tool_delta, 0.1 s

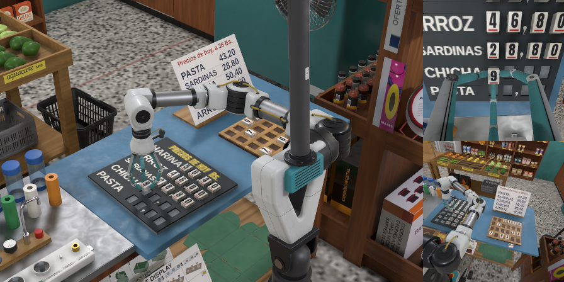R -218 1335 1664, 0 100 0, 22 0 -98, 29, tips 0 -20 200, 18 11 200, -18 10 199. Base. Camera 1383, 0 57 82, 100 -1 0

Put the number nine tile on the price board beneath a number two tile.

R500500502500500500485t500508498i491491497m505497498 B500500500
